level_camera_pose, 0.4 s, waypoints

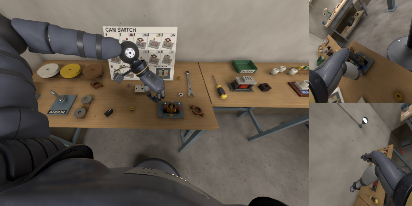R 505 66 121, -20 4 98, 98 0 20, 96, tips 15 -12 123, 21 106 124, 4 106 125, -13 107 122, -28 104 102. L -4 417 306, -1 100 1, -90 -1 43, 12, tips 15 -33 124, 21 -59 126, 4 -61 125, -13 -55 122, -28 -56 109. Head 14 56. Camera 1394, 0 83 56, 100 0 0
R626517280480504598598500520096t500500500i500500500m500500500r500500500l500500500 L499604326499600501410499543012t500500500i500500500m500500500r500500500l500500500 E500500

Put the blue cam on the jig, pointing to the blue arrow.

L506601327500600501400500495000t502485495i499509497m500505498 E499500
